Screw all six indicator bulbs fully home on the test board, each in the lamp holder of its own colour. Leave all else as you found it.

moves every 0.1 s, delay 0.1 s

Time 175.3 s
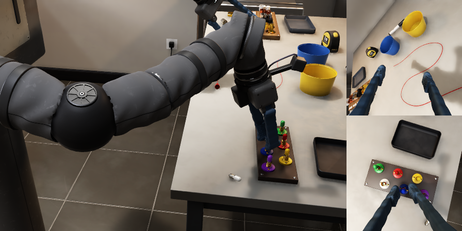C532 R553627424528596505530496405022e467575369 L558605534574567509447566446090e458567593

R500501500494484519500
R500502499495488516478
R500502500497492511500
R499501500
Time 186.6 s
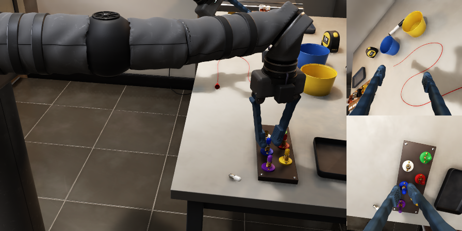C532 R553628425502600500596498527016e473559396 L558605534574567509447565446090e458567593

R500500499499431500500
R500500500499431500500e500501503
R500500500499432500500
R500500500498432500500
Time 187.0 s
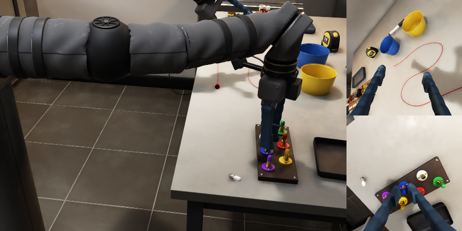C532 R553628425502600501535499594016e473561396 L558605534574567509447565446090e458567593

R500500500498431500500
R500501500499431500500
R500500500499431500500
R500500500499432499500
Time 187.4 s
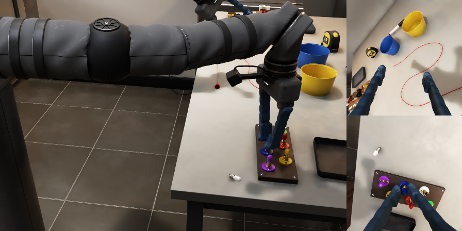C532 R553628425501600500455500589016e473562397 L558605534574567509447565446090e458567593

R500500500499431499500e500501497
R500500500499431499500
R500500500498431500500
R500500501499432500500
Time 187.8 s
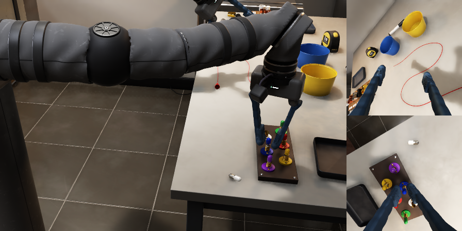C532 R553628425502600501407501536016e473563396 L558605534574567509447565446090e458567593

R500501500499432500500
R500500500499432500500
R500500500499431499500
R500500501499431499500
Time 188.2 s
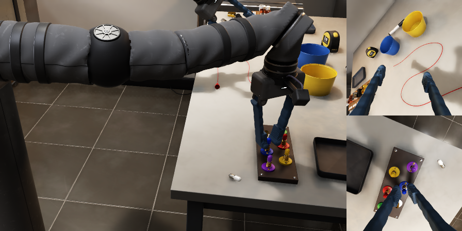C532 R553628424501600501410501456016e473564397 L558605534574567509447565446090e458567593

R500500500499431499500e500500498
R500500500498431499500
R501500500498432499500
R500500500499432500500
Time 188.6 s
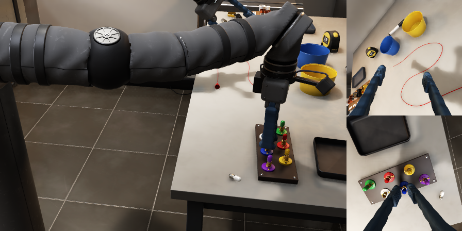C532 R553628425502600500483500401016e473565396 L558605534574567509447565446090e458567593

R500500500499435500500
R500500500499454500500
hold
R500500500500493500500
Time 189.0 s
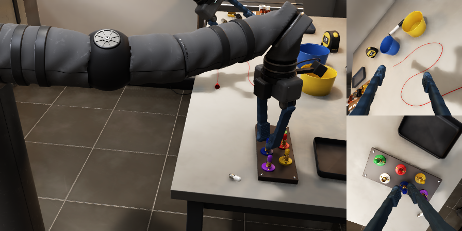C532 R553628425502600500549499413016e473566397 L558605534574567509447565446090e458567593

R500500500500499500484
hold
hold
hold
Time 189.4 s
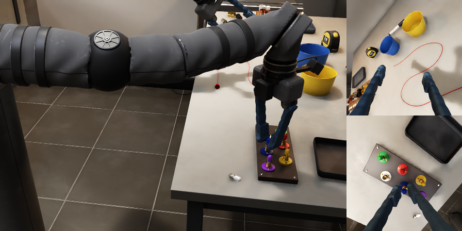C532 R553628425502600500552499415016e473566397 L558605534574567509447565446090e458567593

hold
hold
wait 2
R500499500501523500500
R500500500501546500500
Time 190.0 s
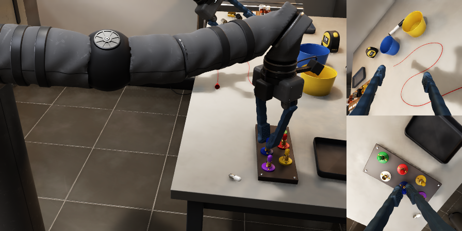C532 R553628425502600500551499414008e473566397 L558605534574567509447565446090e458567593

R500500500501564500500e500495499
R500500500501568500500
R500500500501569500500
R500500500501568500500
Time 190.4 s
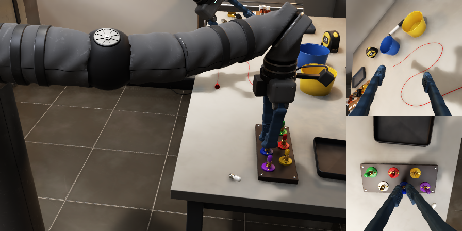C532 R553628425502600500491500400008e473565397 L558605534574567509447565446090e458567593

R500500500501568501500
R500500500501568500500
R500500500501569500500
R500500500501569500500e500495497
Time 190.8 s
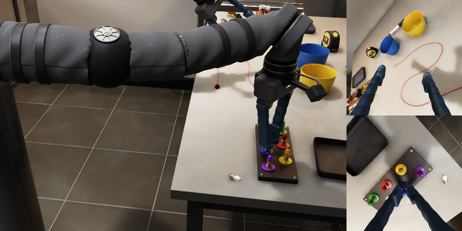C532 R553628425502600500414501448008e473565397 L558605534574567509447565446090e458567593

R500499500502569500500
R500499500502569500500
R500499500502569500500
R500499500501569500500
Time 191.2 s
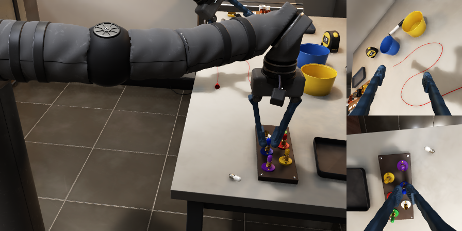C532 R553628425502600500404502529008e473563396 L558605534574567509447565446090e458567593

R500499500501568500500
R500499500501568500500
R500499500502568500500e500494499
R500499500502569500500
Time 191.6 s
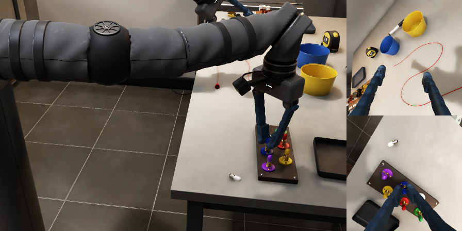C532 R553628425502600500456501590008e473562396 L558605534574567509447565446090e458567593

R500499500502569500500
R500499500501569500500
R500500500501569500500
R500500500501569500500
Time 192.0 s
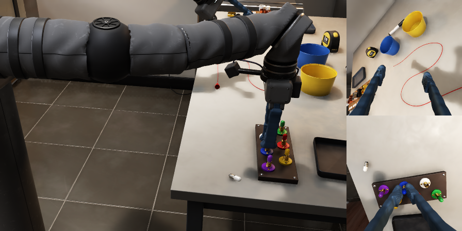C532 R553628425501600500538499593008e473561396 L558605534574567509447565446090e458567593

R500500500501568500500
R500500500501568500500e500494499
R500500500501569500500e500493499
R500500500501565500510
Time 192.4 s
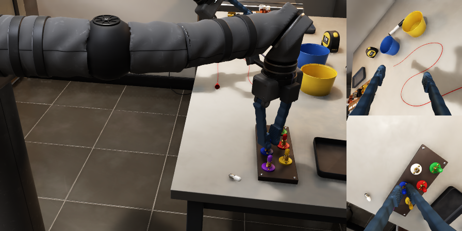C532 R553628425501600500594499535008e473559397 L558605534574567509447565446090e458567593

R500499500501546500508
hold
hold
hold
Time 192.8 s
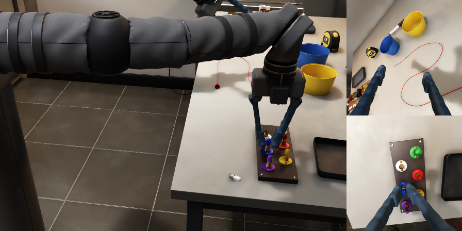C532 R553628425501600500599499485018e473559397 L558605534574567509447565446090e458567593

hold
R500500500500496500500
R500500500500477500500
R500501500499455500500
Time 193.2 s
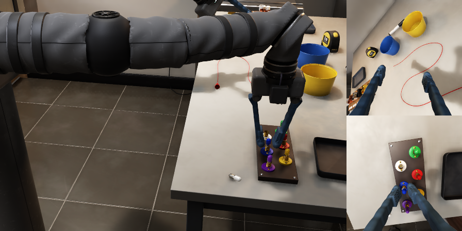C532 R553628425501600500599499486016e473559396 L558605534574567509447565446090e458567593

R500501500499439499500
R500501500499433499500
R500500500499431500500
R500500500498431500500e500501503
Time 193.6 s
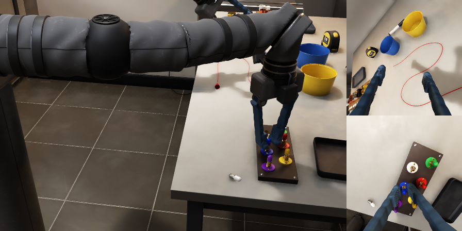C532 R553628425502600500583498555016e473561395 L558605534574567509447565446090e458567593

R500500501499431500500
R500500500499432500500
R500500499499432500500
R500500500499431500500
